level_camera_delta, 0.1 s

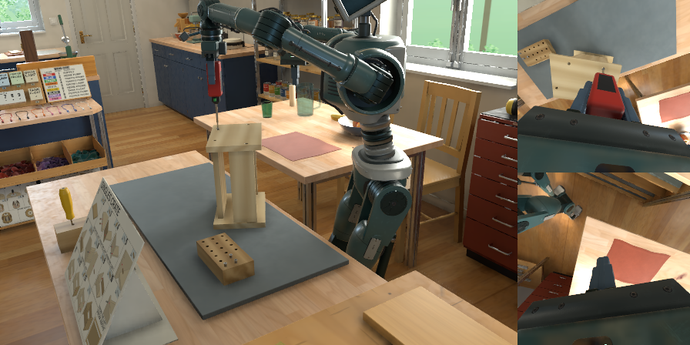R 132 387 1970, 0 100 0, -88 0 48, 0. L -159 275 1522, -4 100 0, 8 0 100, 42. Base. Camera 737, -2 37 93, 100 5 0

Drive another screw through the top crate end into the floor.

R498501500500500500500 L498519501500504499490 B500500500
